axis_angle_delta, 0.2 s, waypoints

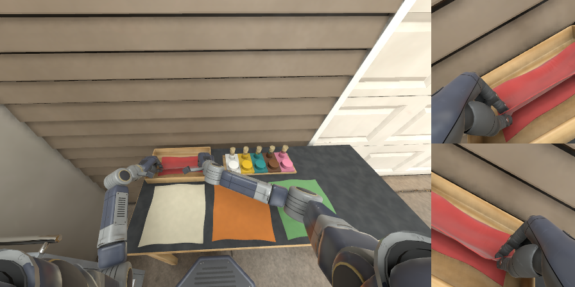R 565 65 41, 23 26 -94, 97 6 25, 0, tips 9 41 125, 17 49 125, 6 45 63, -10 43 56, -22 42 51. L 553 266 40, 22 -25 -94, -97 7 -25, 0, tips 14 -39 125, 17 -51 125, 6 -45 63, -10 -43 56, -22 -42 51. Base. Camera 114 -2 672, 70 -3 -72, -4 -100 0

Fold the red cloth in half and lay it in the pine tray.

right position: -0.2 0.0 -0.2; rotation: 0.00 1.00 0.00 1.1; thumb: 0.7 1.4 -0.5; index: 0.2 -1.2 -0.5; middle: 0.0 0.0 0.0; ring: 0.0 0.0 0.0; little: 0.1 -0.1 0.0
left position: -0.4 0.0 -0.2; rotation: 0.02 1.00 0.00 2.6; thumb: 0.3 -1.5 -0.5; index: 0.3 1.2 -0.4; middle: 0.0 0.0 0.0; ring: -0.1 0.0 0.0; little: 0.1 0.0 0.1
base: 0.0 0.0 0.0
